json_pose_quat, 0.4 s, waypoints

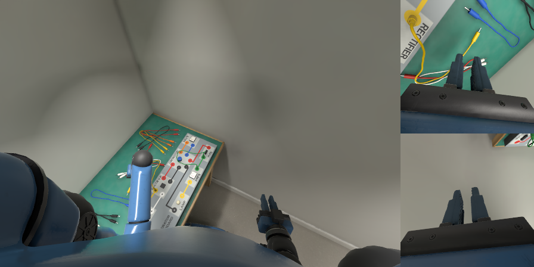R 284 -216 255, 87 0 -49, 0 100 0, 18. L 321 365 120, -9 39 -92, -28 87 40, 18. Base. Camera 101 11 900, 57 9 -82, 16 -99 0
{"right": {"position": [0.284, -0.216, 0.255], "rotation": [0.507, 0.000, 0.862, 0.000], "gripper": 0.018}, "left": {"position": [0.321, 0.365, 0.120], "rotation": [0.015, 0.149, -0.967, -0.204], "gripper": 0.018}, "base": [0.000, 0.000, 0.000]}

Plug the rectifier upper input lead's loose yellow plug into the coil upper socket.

{"left": {"position": [0.335, 0.419, 0.088], "rotation": [0.193, 0.038, -0.973, -0.122]}}
